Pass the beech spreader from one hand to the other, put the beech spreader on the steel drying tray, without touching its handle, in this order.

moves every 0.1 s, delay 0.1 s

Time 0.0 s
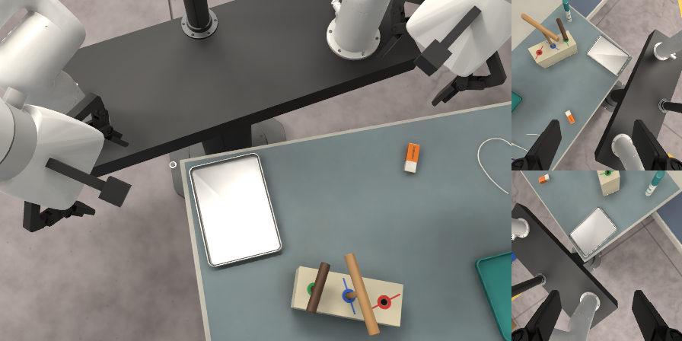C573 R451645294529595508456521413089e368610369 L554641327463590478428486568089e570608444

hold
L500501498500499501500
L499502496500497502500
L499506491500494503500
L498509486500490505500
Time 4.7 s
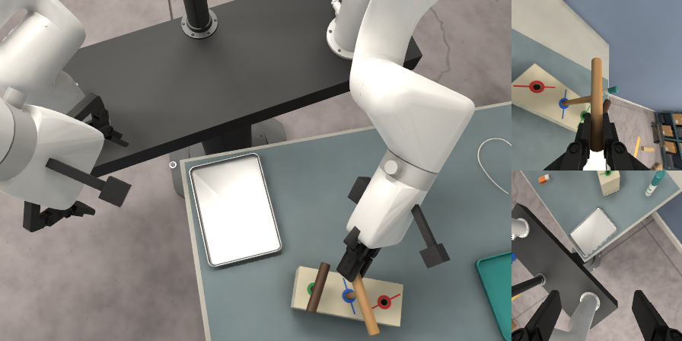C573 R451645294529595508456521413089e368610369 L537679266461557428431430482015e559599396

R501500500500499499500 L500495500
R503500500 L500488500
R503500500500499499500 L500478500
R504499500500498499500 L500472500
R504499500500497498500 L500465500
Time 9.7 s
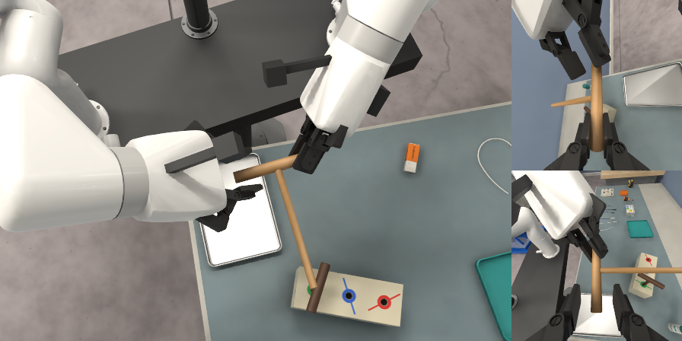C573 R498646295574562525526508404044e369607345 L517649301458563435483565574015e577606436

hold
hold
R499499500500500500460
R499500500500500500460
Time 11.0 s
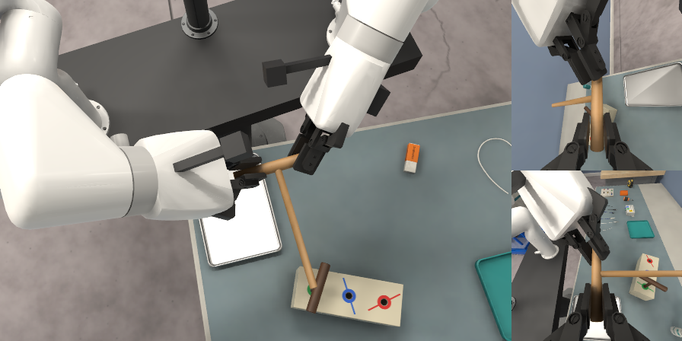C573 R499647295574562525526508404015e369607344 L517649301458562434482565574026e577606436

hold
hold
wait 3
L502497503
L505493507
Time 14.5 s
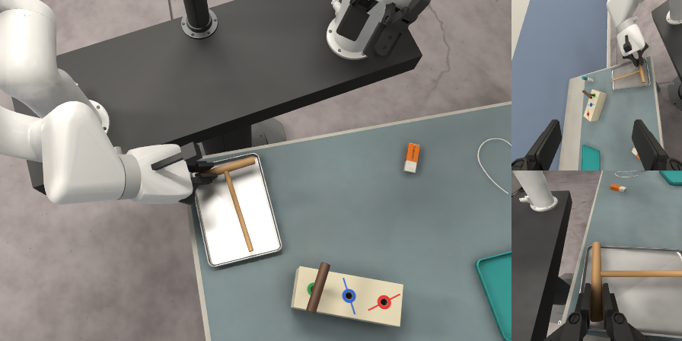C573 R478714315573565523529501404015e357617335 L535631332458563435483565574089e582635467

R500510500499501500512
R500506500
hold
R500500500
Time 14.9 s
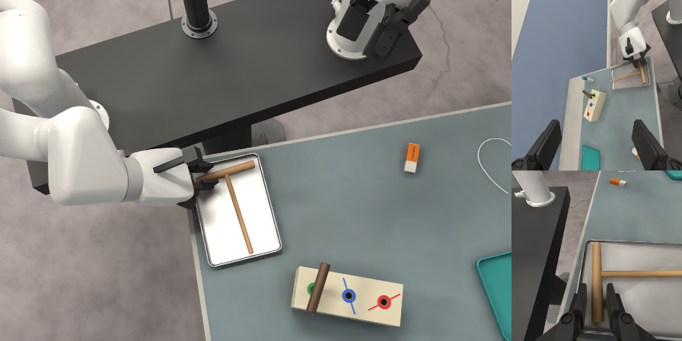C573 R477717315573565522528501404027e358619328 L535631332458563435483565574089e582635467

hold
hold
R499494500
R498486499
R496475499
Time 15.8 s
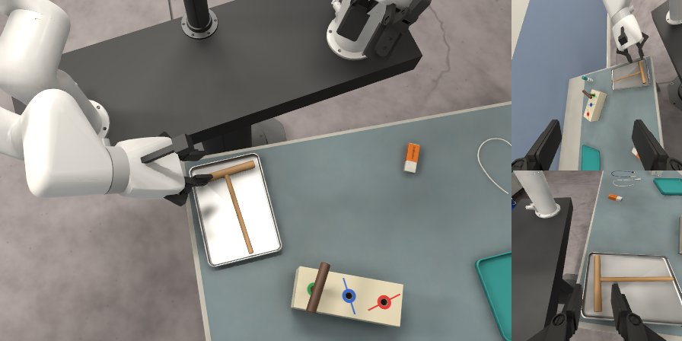C573 R476703315573565522528501404040e354618352 L535631332457563435483565574089e582634467

R494455498501500500531
R496467500501499500500
R498478499
R499490500
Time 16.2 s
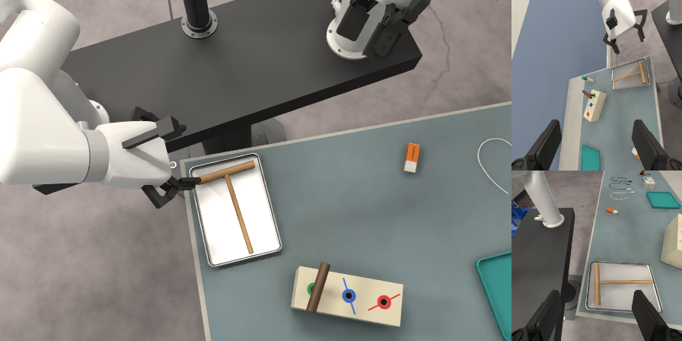C573 R473684314573565522528500404089e350625368 L535631332457563435483565574089e582634467

hold
R500499500
hold
hold
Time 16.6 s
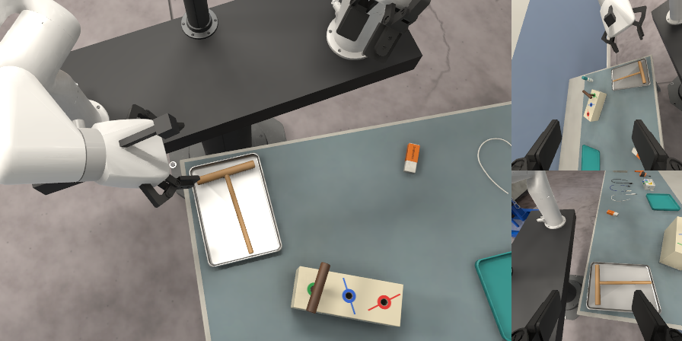C573 R473682314573565522529501404089e349626369 L535631332457563435483565574089e582635467

hold
hold
hold
hold
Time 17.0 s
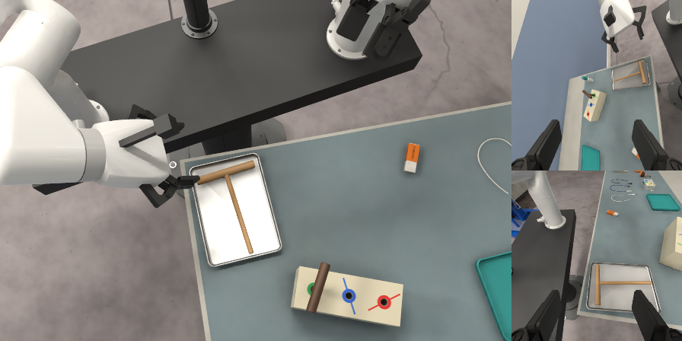C573 R473682314573565522529501404089e349625369 L535631332458563435483565574089e582635467

hold
hold
hold
hold
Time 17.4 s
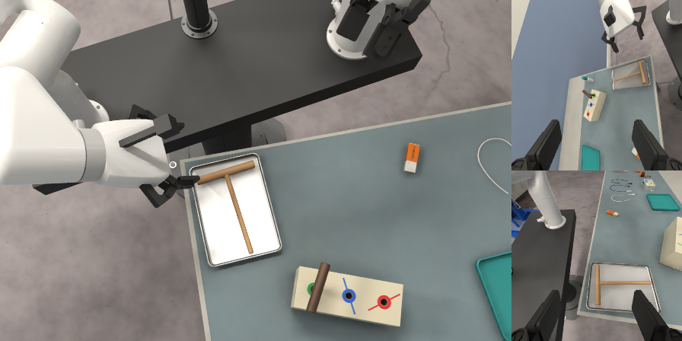C573 R473682314573565522529501404089e349625369 L535631332458563435483565574089e582635467

done
